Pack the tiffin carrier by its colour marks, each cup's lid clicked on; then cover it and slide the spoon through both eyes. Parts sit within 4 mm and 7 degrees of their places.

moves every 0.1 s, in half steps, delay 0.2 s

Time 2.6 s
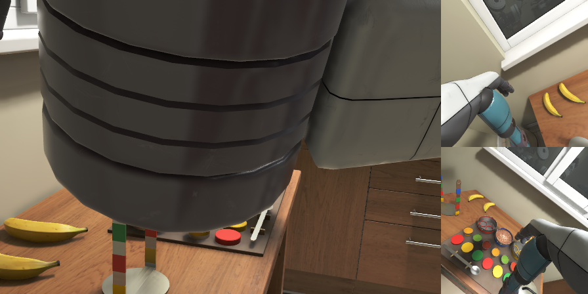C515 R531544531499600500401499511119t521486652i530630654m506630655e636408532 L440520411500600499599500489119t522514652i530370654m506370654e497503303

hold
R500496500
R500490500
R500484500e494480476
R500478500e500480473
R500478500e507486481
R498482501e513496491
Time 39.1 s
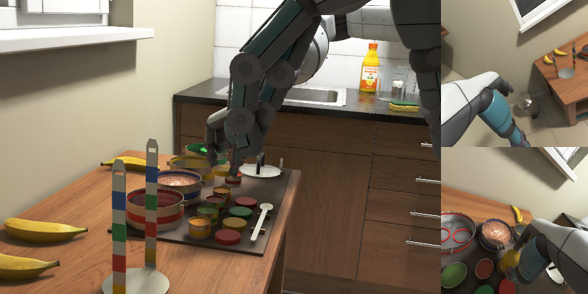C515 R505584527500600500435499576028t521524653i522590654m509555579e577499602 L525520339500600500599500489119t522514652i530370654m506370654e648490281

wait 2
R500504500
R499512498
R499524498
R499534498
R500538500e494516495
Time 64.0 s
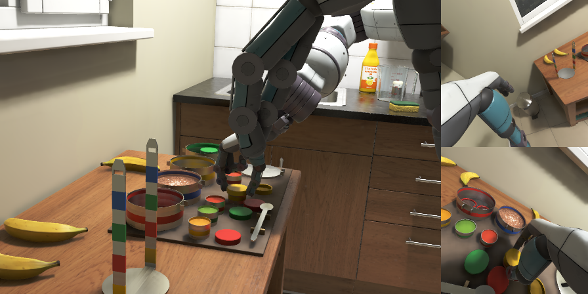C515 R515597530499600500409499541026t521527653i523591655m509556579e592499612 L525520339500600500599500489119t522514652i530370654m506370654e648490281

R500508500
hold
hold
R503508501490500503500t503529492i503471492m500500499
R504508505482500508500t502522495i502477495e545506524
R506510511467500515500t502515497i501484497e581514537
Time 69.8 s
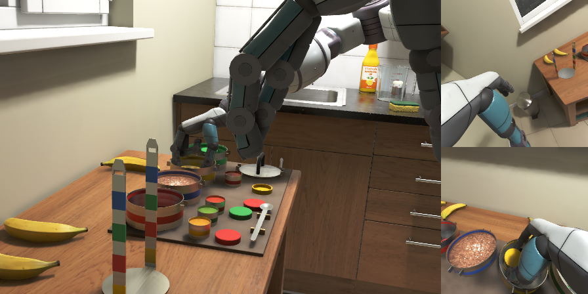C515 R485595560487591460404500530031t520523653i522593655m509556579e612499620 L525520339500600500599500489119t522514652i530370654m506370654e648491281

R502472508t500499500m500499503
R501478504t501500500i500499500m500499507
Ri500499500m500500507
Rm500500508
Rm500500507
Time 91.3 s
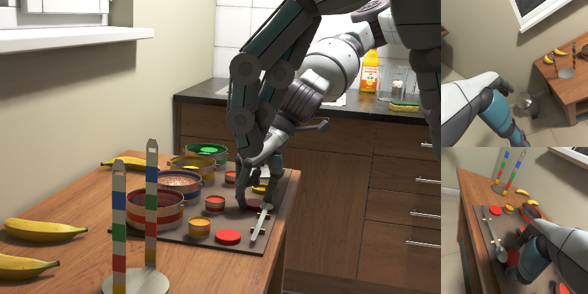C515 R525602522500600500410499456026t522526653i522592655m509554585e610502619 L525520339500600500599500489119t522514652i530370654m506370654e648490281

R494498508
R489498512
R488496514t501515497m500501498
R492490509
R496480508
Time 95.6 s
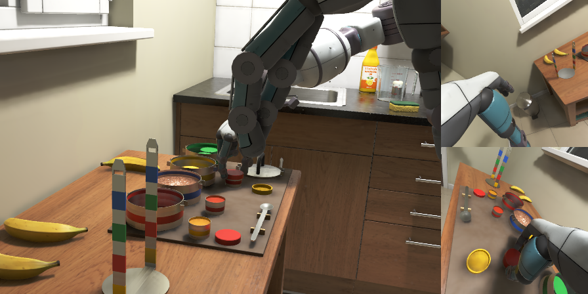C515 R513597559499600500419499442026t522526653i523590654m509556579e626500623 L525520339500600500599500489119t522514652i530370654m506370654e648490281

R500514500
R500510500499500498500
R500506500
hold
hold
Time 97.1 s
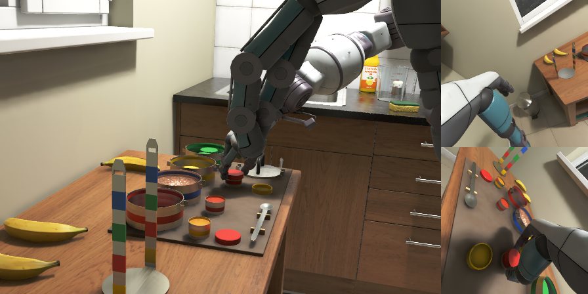C515 R514598558478593530419500441029t521524653i522591655m509556579e628503623 L525520339500600500599500489119t522514652i530370654m506370654e648490281

hold
hold
R497492497500502500500t501506499i500494499m500500502
R494476494500504500500t501512498i501489498m500500501
R486448483500508500500t501518497i502483497m500500498
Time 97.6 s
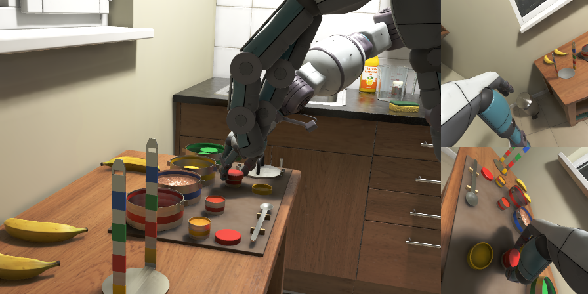C515 R514598558477592531419499441028t521524654i522591655m509555584e628503623 L525520339500600500599500489119t522514652i530370654m506370654e648490281

R478428471500512500500m500500496
R464428453499520498500t502518496i503482496e437480486
R448438435499528498500m500501497e400474477
R432460417499536498500e361480458
R424482404497542499500e340492439
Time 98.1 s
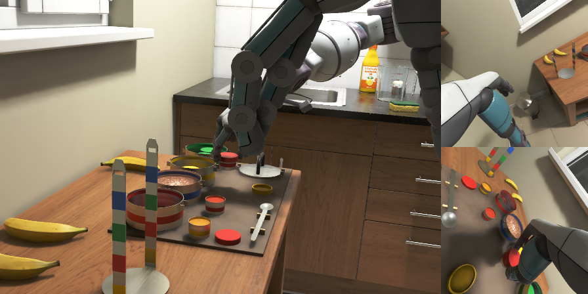C515 R506581548483593533411499455027t521525653i522590655m509555581e615499621 L525520339500600499599500489119t522514652i530370654m506370654e648490281

R419494397498546501500e333496423
R419498396498546501500e336500407
R419500396500546500500e345506394
R422502399500544500500e358508383
R427504408499540503500e383510388
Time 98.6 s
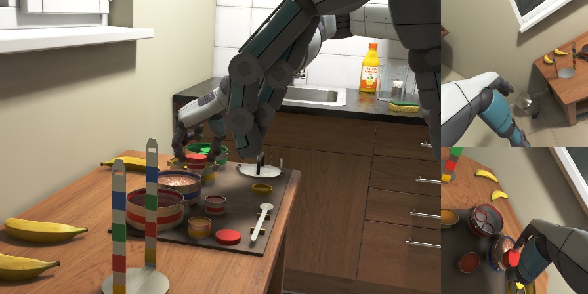C515 R487578524497594534400500491027t521525653i523590655m509556580e581498605 L525520339501600499599499489119t522514652i530370654m506370654e648490281

R437508421499536503500e407514399
R457510444501526502500e436514424
R475510468501514502500
R489508487
R497504497
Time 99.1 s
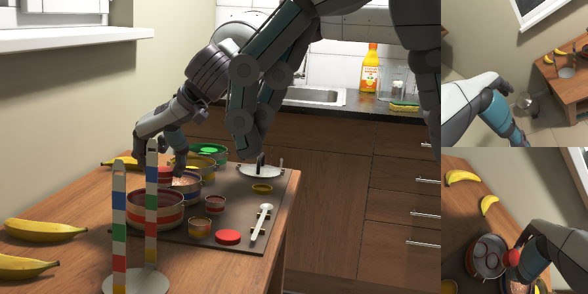C515 R472580504508594533403500523027t522525653i523590655m509556580e552500577 L524520339501600499599499489119t522514652i530370654m506370654e648490281

R500504500
R500502500500500500500
hold
hold
hold
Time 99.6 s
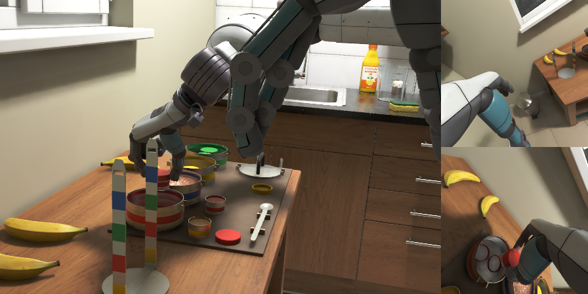C515 R471581503508594532403499524027t522525653i523590655m509556580e550502575 L525520339500600500599500489119t522514652i530370654m506370654e648490281

R503504501
R501512502
R501526502
R501538502
R500546500e499520496
R500546500e498520494
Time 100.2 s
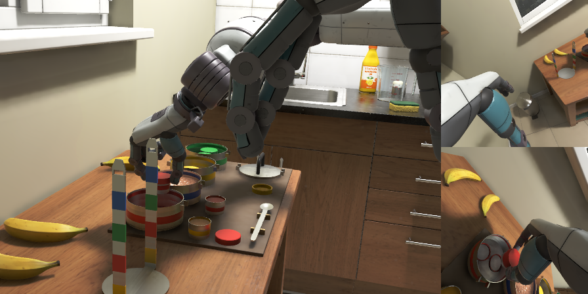C515 R471585503508594532403500524027t522525653i523590655m509556580e550505575 L525520339500600500599500489119t522514652i530370654m506370654e648490281

R500536500e499516496
R502526499e499512498
R502514499t500518497m500500499e499506498
R500506500
hold
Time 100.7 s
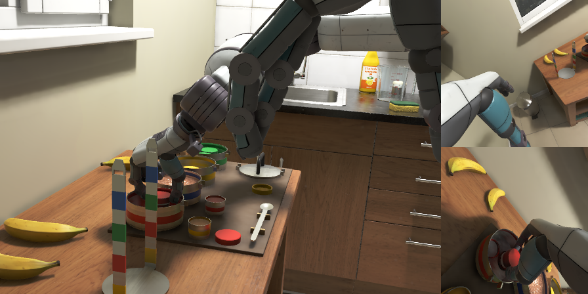C515 R471595503508594532403500524027t522525653i523590655m509556580e549509573 L525520339500600500599499489119t522514652i530370654m506370654e648490281

R500502500
hold
hold
R500498500t502514498i501487498
R500496500t500505499i500496499
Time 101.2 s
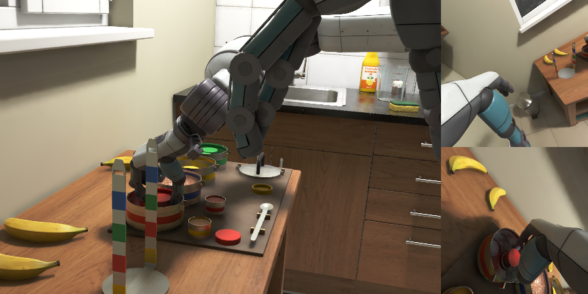C515 R471595503508594532403500524028t520525653i523590655m509556579e549509573 L525520339500600500599500489119t522514652i530370654m506370654e648490281

R499496496t500499500i500501500
R498496492
R496494487t500499500
R496488482i500501500
R496476482t500499500
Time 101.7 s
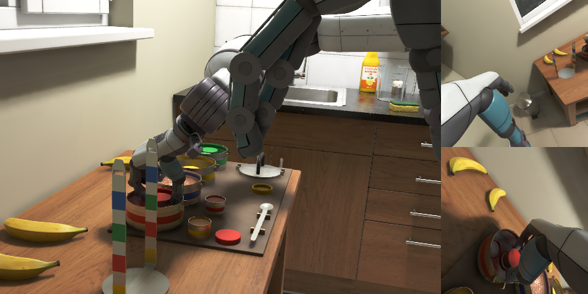C515 R471595502508594532403499524030t520523653i522592655m509556579e549509572 L525520339500600500599500489119t522514652i530370654m506370654e648490281

R498468488t500499500i500501500
R498472494m500499503
R499480498t501500500m500499508e497484499
R499490498i499500500m500498509
Rt501501500m500499509
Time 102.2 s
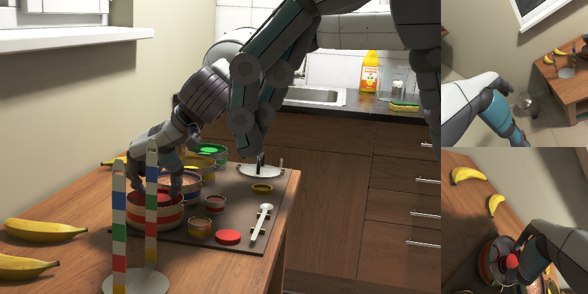C515 R470589499507594532403499524032t520522653i522593655m509555579e548507571 L525520339500600500599500489119t522514652i530370654m506370654e648490281

R500500500m500500506
hold
Rm500501502
R508498498498496501500
R518494492496490499500t500499500i500502500
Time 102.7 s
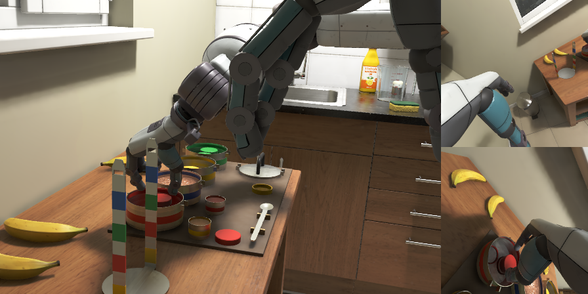C515 R470587499508594532403499524031t521522653i522593655m509554592e547505571 L525520339500600500599500489119t522514652i530370654m506370654e648490281

R538492482490478501500t501496500i500504500
R558490471486468502500e537496551
R579492465481458500500t500497500e550496564
R590494459476448497500e560500571
R596496457474446496500e563504568
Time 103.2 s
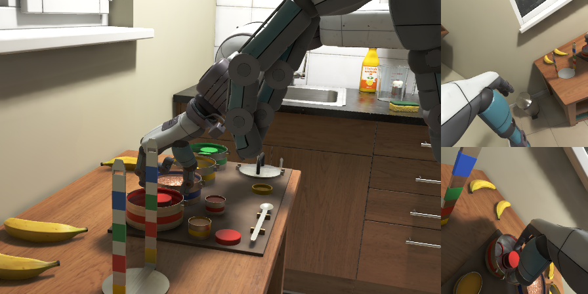C515 R479586493501597526400500505036t522519653i522596655m509555593e555504581 L525520339500600500599500489119t522514652i530370654m506370654e648490281

R593496456475446495500e562506564
R584500459477452493500e550506547
R569502466481460491500e538500534
R545506477487472493500e526504523
R526508488492484496500e514506512
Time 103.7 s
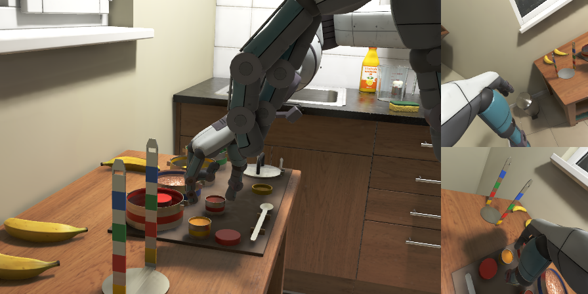C515 R501585482497600506408500462036t521519653i522597655m509555593e567505594 L525520339500600500599500489119t522514652i530370654m506370654e648490281

R511508494495492497500
R504508499
hold
hold
hold
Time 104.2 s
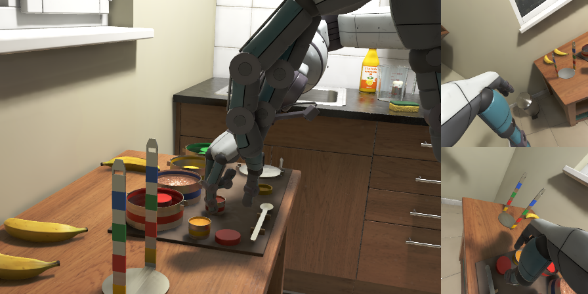C515 R508587478499600500414499448036t521519653i522597655m509555593e571506597 L525520339500600500599500489119t522514652i530370654m506370654e648490281

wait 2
R500504500
R499512498
R499524498
R502536499
R502546499
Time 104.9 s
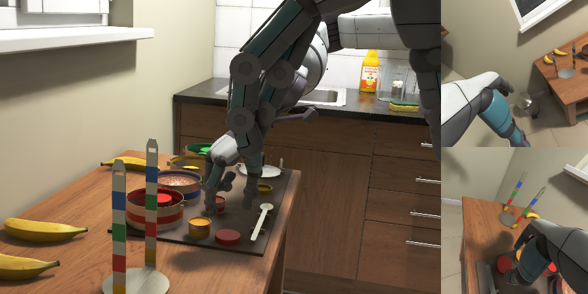C515 R508590478500600500414499448036t521519653i522597655m509555593e571508597 L525520339500600500599500489119t522514652i530370654m506370654e648490281

R500550500e496522493
R500544500e496516495
R500532500e499518496
R502520499
R500510500t500503500i500498500
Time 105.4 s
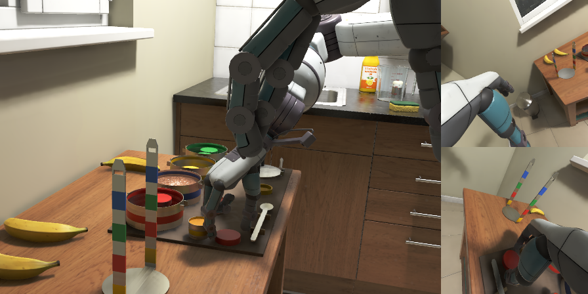C515 R508601478500600500414500448036t521519653i522597655m509555593e570514595 L525520339500600500599499489119t522514652i530370654m506370654e648490281

Rt500506500i500495500
Rt500510500i501492500
Rt500502500i500499500
Rt501507499i501493499m500500499
Rt501513498i501488498m500499496
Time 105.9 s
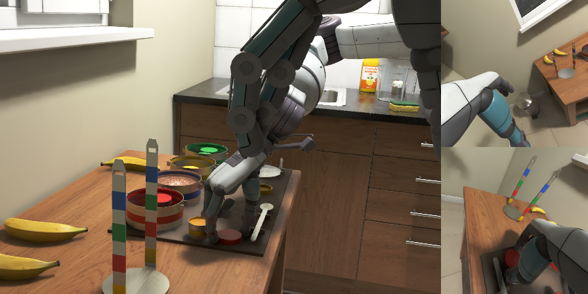C515 R508602478500600500414499449031t521522654i522592655m509555593e570515595 L525520339500600500599500489119t522514652i530370654m506370654e648490281

Rt501517497i502485497
Rm500500496
Rt501516497i502486497m500500496
Ri502486498m500500496
Rm500500496
R500502500m500500496
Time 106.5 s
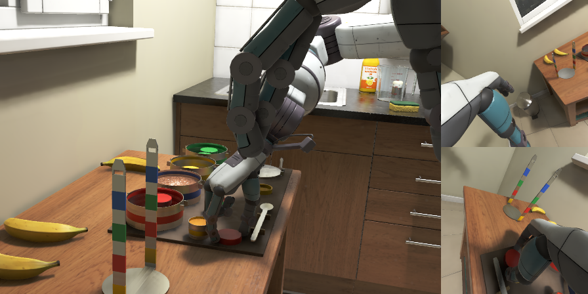C515 R508602478500600500414500449028t521524653i522590654m509554586e570515595 L525520339500600500599500489119t522514652i530370654m506370654e648490281

R500494500
R500480500m500500496
R497458505
R497444516
R492440540500498500500m500502499e527448527
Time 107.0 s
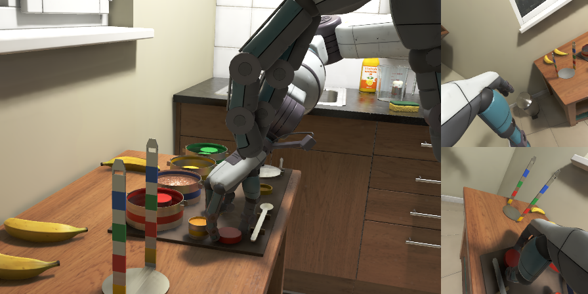C515 R508600478499600500414499448027t522524653i522591655m509554581e570514596 L525520339500600500599499489119t522514652i530370654m506370654e648490281

R486444563499494498500e543446537
R480454590499492498500e563454547
R479468605500492500500e572464549
R478478603500494500500
R482488588501494497500
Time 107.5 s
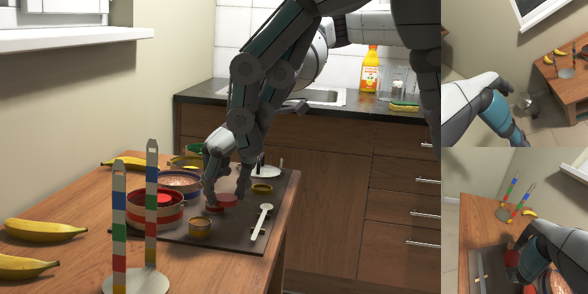C515 R506586491500600499416499445028t522524653i522591655m509556579e580503604 L525520339500600500599500489119t522514652i530370654m506370654e648490281

R486496561502496499500
R490502535500498500500
R497506516
R499504504
R500502500
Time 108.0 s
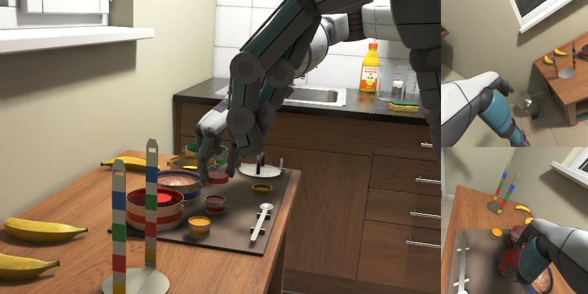C515 R502583512500600499419499442028t522524653i522591655m509556579e593499612 L525520339500600500599500489119t522514652i530370654m506370654e648490281

hold
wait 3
R499504498
R501512497
R502524499
R502534499e492506496
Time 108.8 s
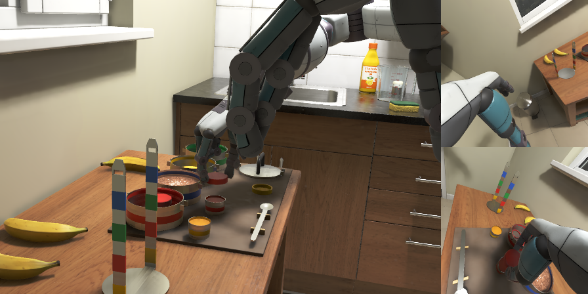C515 R501584512500600499419500442028t522524653i522591655m509556579e593500612 L525520339500600500599500489119t522514652i530370654m506370654e648490281

R502540499
R500540500
R501532502
R501522502
R500512500
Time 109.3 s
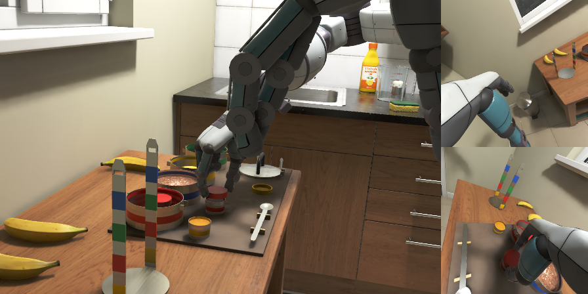C515 R502594512500600499419500441028t522524653i522591655m509556579e591503611 L525520339500600500599499489119t522514652i530370654m506370654e648490281

R500506500
hold
hold
hold
R500502500t502524495i503476494m500499501
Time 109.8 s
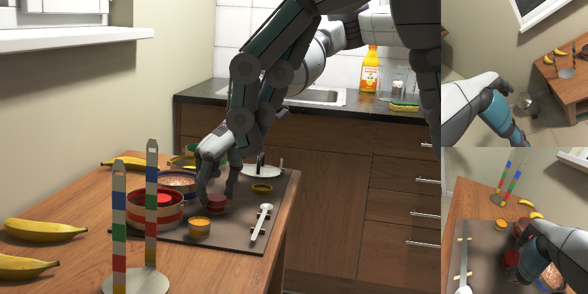C515 R502596512500600500419500442028t522525653i522591655m509556579e591504611 L525520339500600500599500489119t522514652i530370654m506370654e648490281

R500504500t503534491i505467490
R500508500i505466490
R500514500t503536490m500500499
R500518500m500501499
R502522499
R501522502
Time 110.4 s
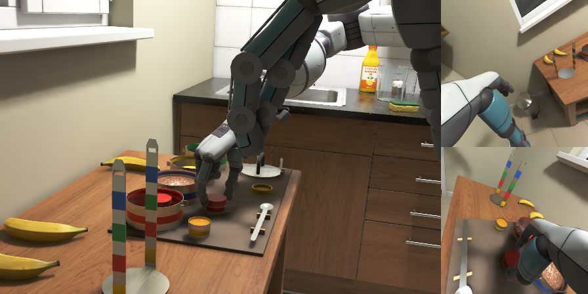C515 R502597512499600499419499441027t521525653i522589654m509556579e591505611 L525520339500600500599500489119t522514652i530370654m506370654e648490281

R501522502
R501516502
R501512502
R499508503
R499504503
hold
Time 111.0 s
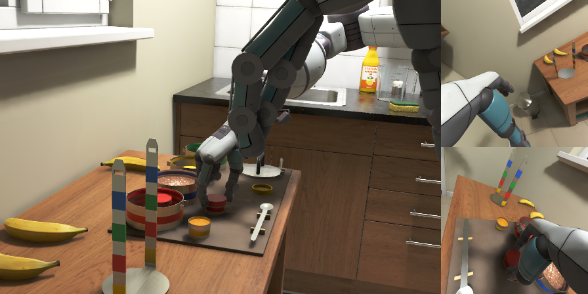C515 R502597512499600499419499442027t521525653i522589654m509556579e591505611 L525520339500600500599500489119t522514652i530370654m506370654e648490281

hold
R499506504494500494500t503533491i505469491
R498506507486500488500t502526494i504476494m500500499
R495506510475500481500t502518497i503482497e507512502
R493508511469500476500t501514498i501487498e514538504
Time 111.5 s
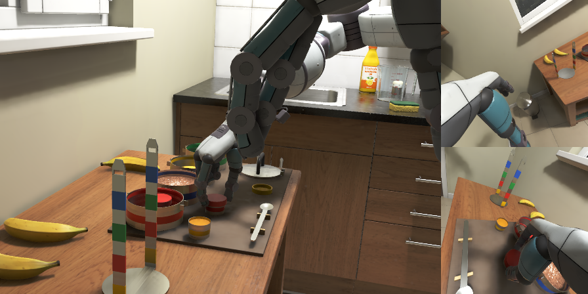C515 R502597512504600494419500441027t521525653i522590654m509556578e591505611 L525520339500600500599500489119t522514652i530370654m506370654e648490281

R493510511464500473500t501510499i501491499e516552503
R493510511464500473500t500509499i500493499e511548501
R495512510470500478500t500507499i500494499m500500501
R495512506481500485500t500506499i500494499
Ri500494499m500499502
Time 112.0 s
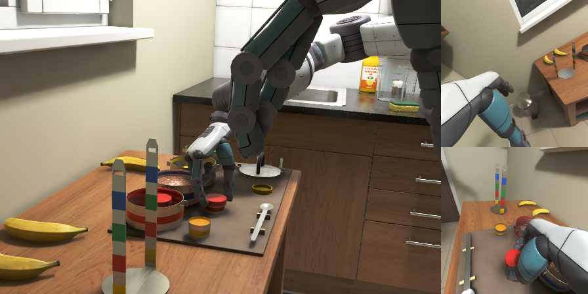C515 R501597513523592468419500441028t522524653i522591655m509556578e594513612 L525520339500600500599500489119t522514652i530370654m506370654e648490281

Rt499505499i501495499m500499502
Rm500499503
Ri500496500m500500503
Rt498505500m500500503
R501502502t498508499i500493499
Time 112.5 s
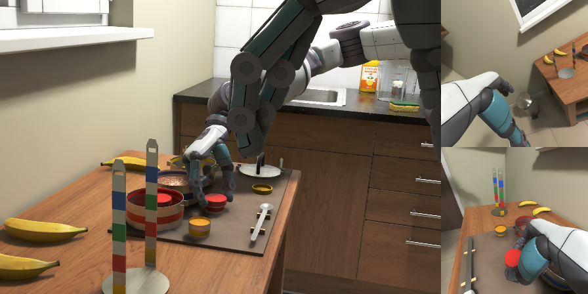C515 R501598513527589463419500441028t523524653i523591654m509555582e594517611 L525520339500600500599500489119t522514652i530370654m506370654e648490281

R501494502t499513498i502487498
R496478499498504501500t499517497i502482497m500500498
R487454493498510501500t501517497m500500497
R477436486500518500500t502518497
R462428474502530499500m500501498e487450500
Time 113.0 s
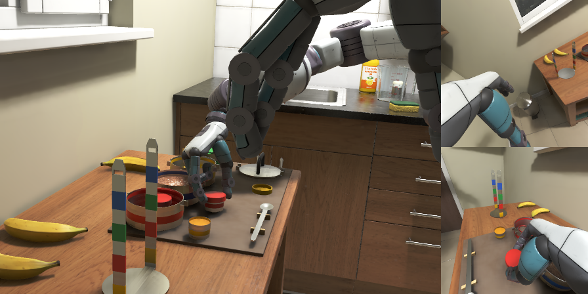C515 R500595513526588461418499443027t520525653i522590655m509555582e595516612 L525520339500600500599499489119t522514652i530370654m506370654e648490281

R452438467504538501500m500501498
R447458466504542501500
R449476466503542501500e470486484
R449488464503542501500e469524481
R444494461504546501500e462556472
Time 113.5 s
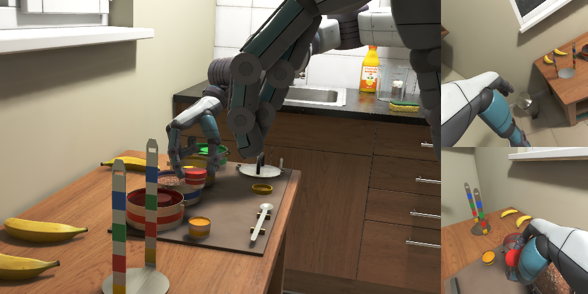C515 R487579504512589457403501475027t521525653i522590655m509556579e588505609 L525520339500600500599499489119t522514652i530370654m506370654e648490281

R439502460505548503500e455568464
R442506462503546503500e451556459
R452510467503542501500e451540459
R466510477503530501500e463526468
R481512487503516501500
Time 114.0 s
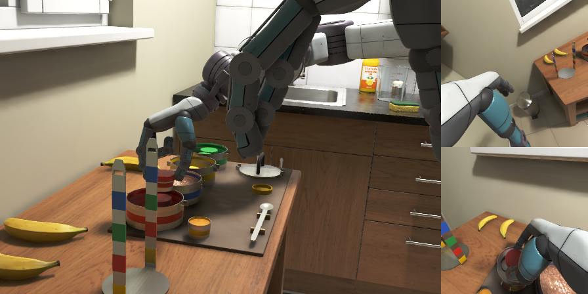C515 R471579495494590458401501516027t521525653i522590655m509556579e576518600 L525520339501600499599499489119t522514652i530370654m506370654e648490281

R492508496
R500508500
hold
R500502500500502500500
hold
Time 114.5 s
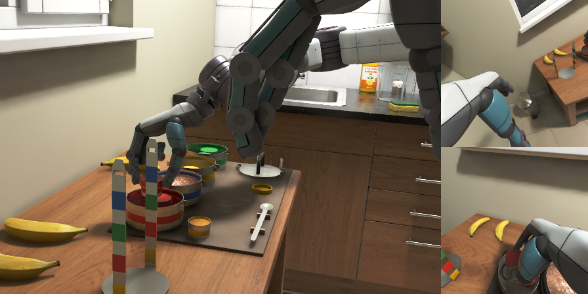C515 R468581493490591459403500523027t521525653i522590655m509556579e573520597 L525520339500600500599500489119t522514652i530370654m506370654e648490281

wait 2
R501502497
R500506494
R499516490
R499526490
R500536492
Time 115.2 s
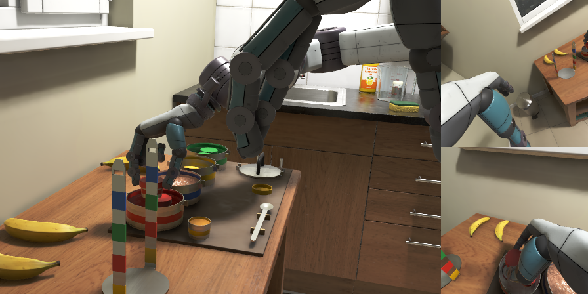C515 R468582492490591459403500524027t521525653i522590655m509556579e573522596 L525520339500600500599500489119t522514652i530370654m506370654e648490281

R500540494e495516491
R501540496
R500532500
R500526500
R502518499
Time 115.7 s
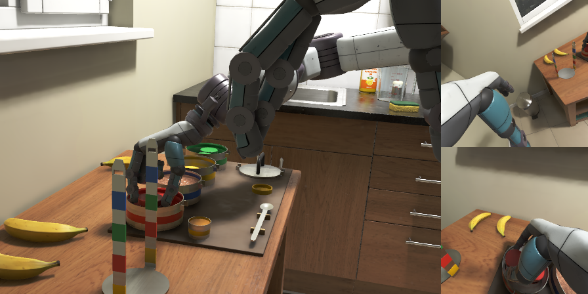C515 R468591490490591459403500524027t521525653i522590655m509556579e572526594 L525520339500600500599500489119t522514652i530370654m506370654e648490281

R502510499
R500506500
hold
hold
Rt502513498i502487498
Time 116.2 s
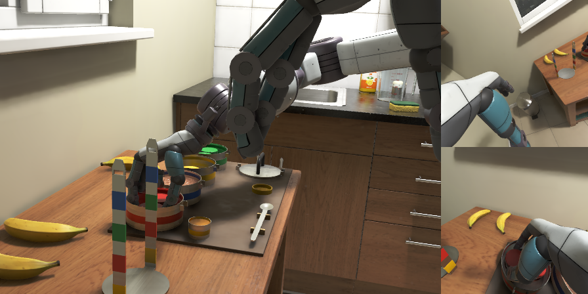C515 R468595491490591459403500524027t521525653i522590655m509556579e572528594 L525520339500600500599500489119t522514652i530370654m506370654e648490281

R500500500t501504499i501496499
R501500502t500499500i500501500
R502498506
R504494513t500499500i500501500
R504488518t500499500i500501500
R504478518t500498500i500502500e508480512
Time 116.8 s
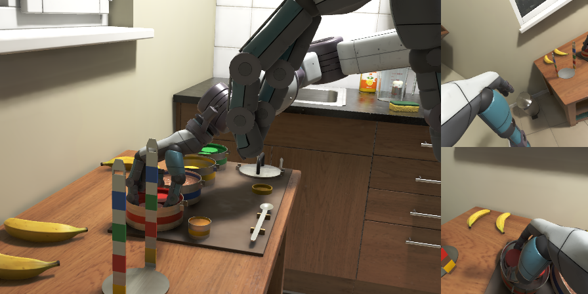C515 R469595492490591459403500524030t521523653i522593655m509556579e573528595 L525520339500600500599499489119t522514652i530370654m506370654e648490281

R502468514i499501500
R500470508t500499500m500499503
R501480504t500501500m500498508
R500488500t500501500m500498509
R500496500m500500509
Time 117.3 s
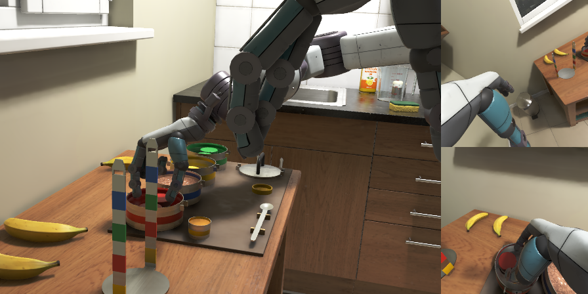C515 R469588495490591459403500524032t521522653i521594655m509555582e575523598 L525520339500600500599500489119t522514652i530370654m506370654e648490281

Ri500499500m500501506
hold
Rm500500502
R506496505504498499500
R517492514510496499500
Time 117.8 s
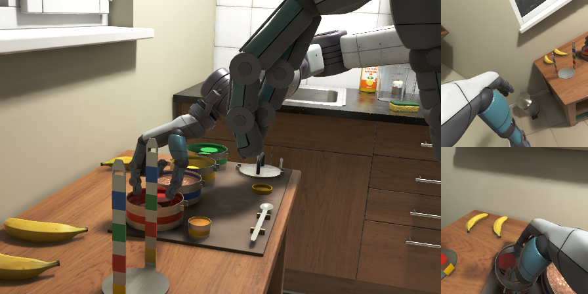C515 R469588495490591459403500524031t521523653i521593655m509555592e575523598 L525520339500600500599500489119t522514652i530370654m506370654e648490281

R536488528522494497500
R556490543536490493500t500499500e512458517
R574490556548486491500t500496500i500504499e515450520
R589494568556484491500e519454519
R594498573560484491500e521460521
